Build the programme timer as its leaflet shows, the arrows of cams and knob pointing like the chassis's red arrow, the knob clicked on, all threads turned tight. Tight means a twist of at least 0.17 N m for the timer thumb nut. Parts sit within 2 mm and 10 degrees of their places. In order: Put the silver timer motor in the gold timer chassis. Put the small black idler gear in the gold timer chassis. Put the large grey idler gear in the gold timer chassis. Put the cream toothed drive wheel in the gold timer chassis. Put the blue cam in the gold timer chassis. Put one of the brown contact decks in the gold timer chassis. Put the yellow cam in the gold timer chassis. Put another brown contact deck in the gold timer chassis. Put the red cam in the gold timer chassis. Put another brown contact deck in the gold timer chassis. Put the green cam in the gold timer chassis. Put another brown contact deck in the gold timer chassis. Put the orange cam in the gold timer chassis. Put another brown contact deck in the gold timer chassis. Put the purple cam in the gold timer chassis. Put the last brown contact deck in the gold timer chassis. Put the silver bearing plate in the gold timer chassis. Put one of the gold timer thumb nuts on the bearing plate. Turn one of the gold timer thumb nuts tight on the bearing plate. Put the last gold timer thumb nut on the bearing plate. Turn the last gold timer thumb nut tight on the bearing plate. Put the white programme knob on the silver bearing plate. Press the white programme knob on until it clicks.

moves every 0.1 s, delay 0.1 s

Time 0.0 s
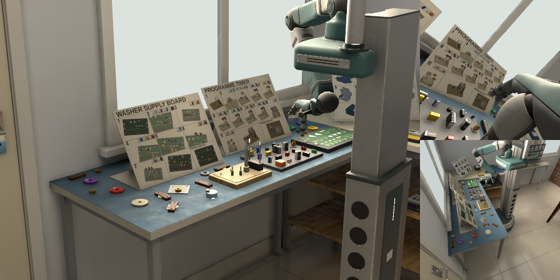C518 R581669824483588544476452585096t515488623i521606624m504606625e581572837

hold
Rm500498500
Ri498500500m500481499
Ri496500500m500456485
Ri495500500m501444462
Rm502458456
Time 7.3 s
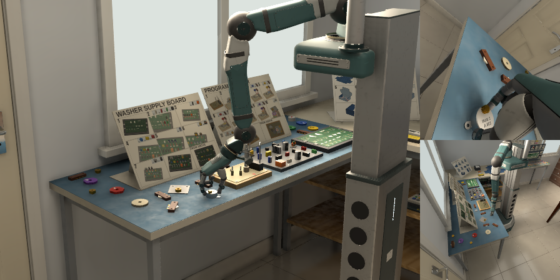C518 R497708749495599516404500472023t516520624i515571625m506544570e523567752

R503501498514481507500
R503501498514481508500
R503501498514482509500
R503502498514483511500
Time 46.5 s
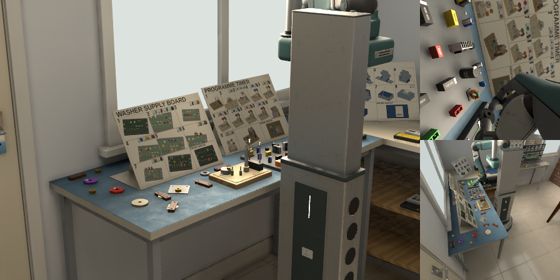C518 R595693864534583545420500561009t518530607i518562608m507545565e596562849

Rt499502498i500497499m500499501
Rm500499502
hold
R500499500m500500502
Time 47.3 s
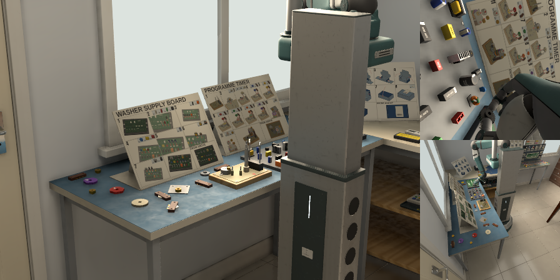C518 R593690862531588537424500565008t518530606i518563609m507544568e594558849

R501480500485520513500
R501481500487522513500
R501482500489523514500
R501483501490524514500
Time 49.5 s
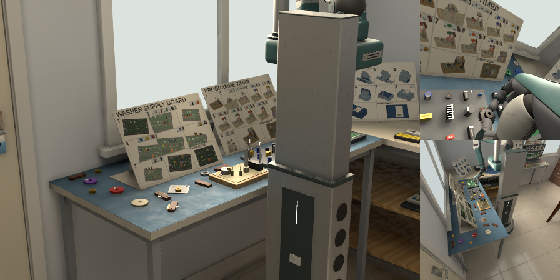C518 R578672847486599493498506600008t518530606i518563609m507544568e589532836

B434500500
B433500501
B436500501
B440500500
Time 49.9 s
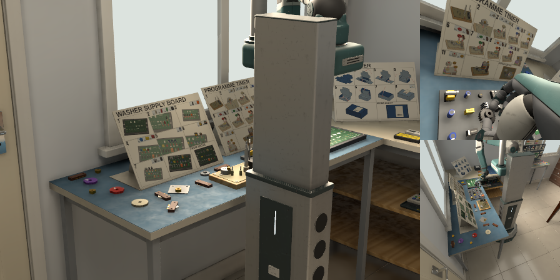C518 R557672827486599493498506600008t518530606i518563609m507544568e569532817

B447500500
B456500500
B467500500
B478500500
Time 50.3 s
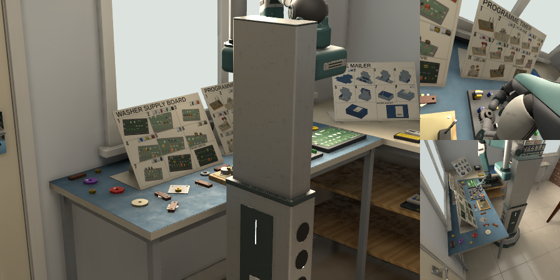C518 R542672812486599494498506600008t518530606i518563609m507544568e552532801

hold
B498500502
B501500507
B500500513
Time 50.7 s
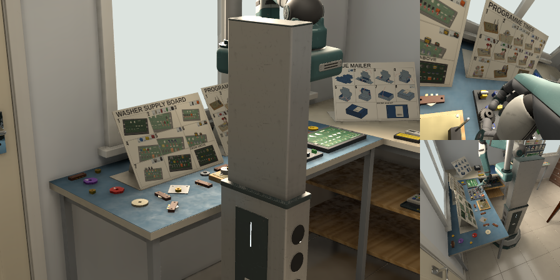C518 R539672810486599493497506600008t518530606i518563609m507544568e548532797

B500500519
B500500524
B500500529
B500500534
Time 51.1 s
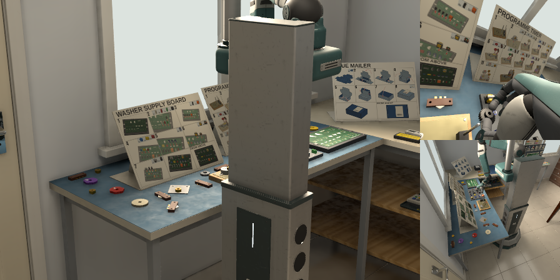C518 R533672808487599492491506599008t518530606i518563609m507544568e543532797

Rt499501500i501496498 B500500539
B500500544
B500500549
R500500500 B500500554
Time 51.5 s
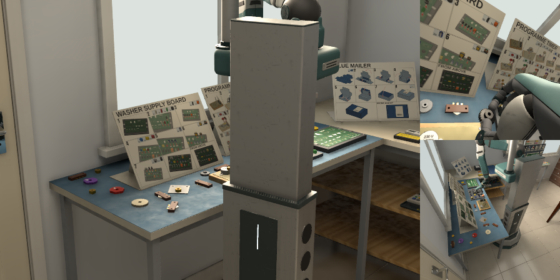C518 R521672805488599491480506598009t517530607i518562608m507544568e533532795

B500500558
R499500499 B500500561
B500500565
B500500569
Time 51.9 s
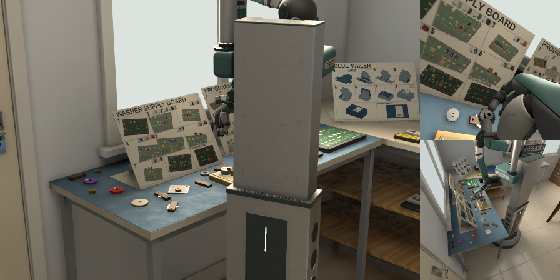C518 R504672797489599489463506593009t517530607i518562608m507544568e519532790

B500500573
B500500576
B500500578
B500500580
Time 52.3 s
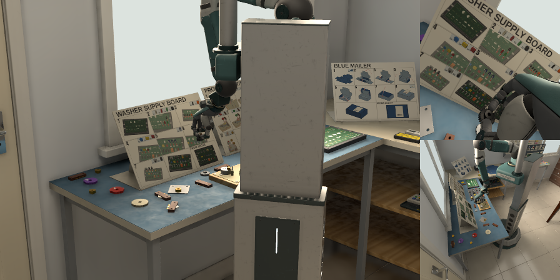C518 R485672784492599487443507582009t517530607i518562608m507544568e501532780

B500500582
B500500585
B500500586
B500500587
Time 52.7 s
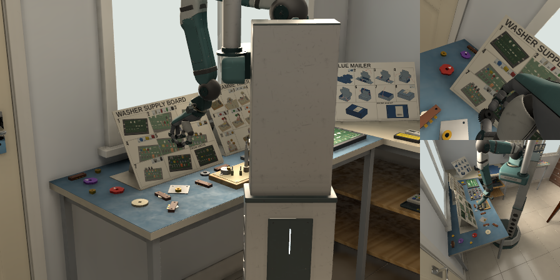C518 R469672764496599485425507566009t517530607i518562608m507544568e485532765

B500500588
B500500589
B500500588
B500500588
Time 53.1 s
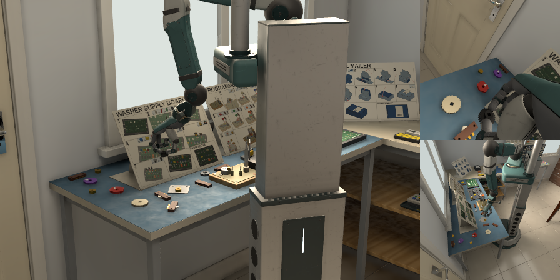C518 R457672740500599485411507544009t517530607i518562608m507544568e473532745

B500500588
B500500586
Rt500502498i500497499 B500500585
B500500583
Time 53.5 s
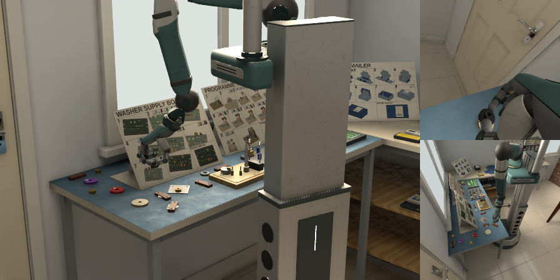C518 R451672713503599485402507520009t517530607i518562608m507544568e466532722

B500500582
B500500579
B500500576
B500500573
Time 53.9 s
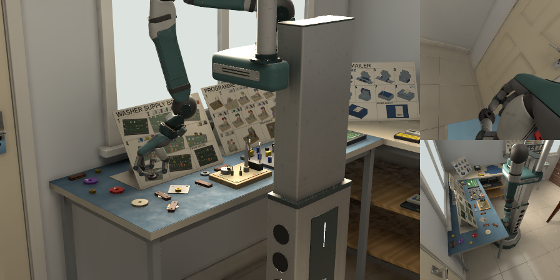C518 R453672688507599486400507496009t517530607i518563609m507544568e464532700

B500500570
B500500567
B500500563
B500500558
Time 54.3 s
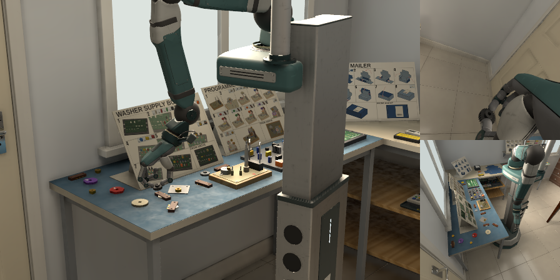C518 R458672668510599488403506476009t517530607i518563609m507544568e468532681

B500500554
B500500550
B500500545
B500500540
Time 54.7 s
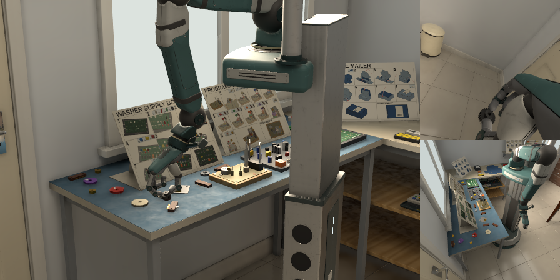C518 R466672653511599490408506461008t517530607i518563609m507544568e473532667

B500500535
B500500530
R499500501 B500500525
B500500519
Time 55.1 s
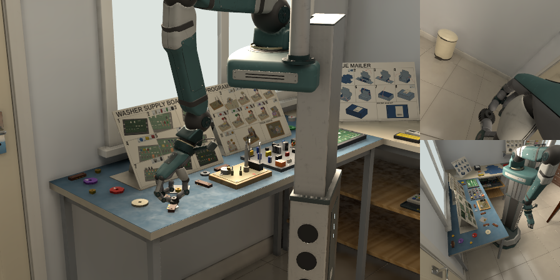C518 R471672644512599491413506452008t517530607i518563609m507544568e478532658

B500500514
B500500508
B501500503
B511500500
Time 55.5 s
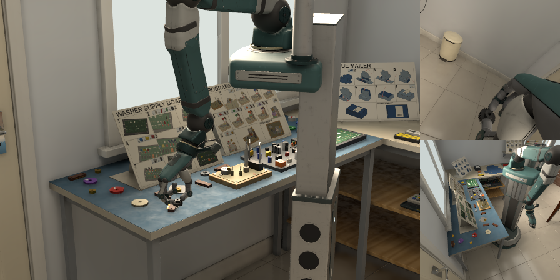C518 R474672641513599491414506449008t517530607i518563609m507544568e480532655

B526500500
B538500500
B540500500
B532500499
